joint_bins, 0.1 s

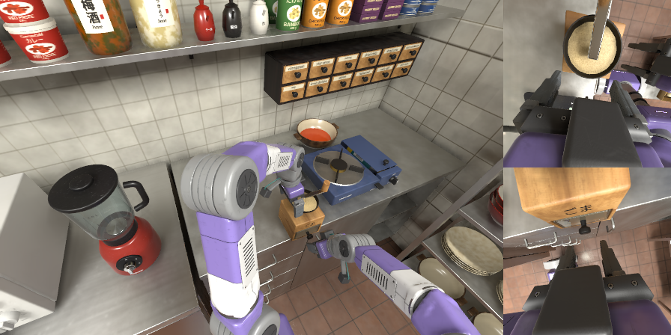R joints -33 66 22 86 -34 26 -16, 358 322 53, 2 50 -87, 100 -5 0, 48. L joints 26 -1 -14 114 -11 47 -39, 308 447 173, 17 -1 -98, -5 -100 0, 94. Torso joints 210. Camera 2 75 802, 28 65 -71, 92 -39 0

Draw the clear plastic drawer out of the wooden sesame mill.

125 133 128 121 128 130 128 131 128 134 128 129 129 121 128 255 128
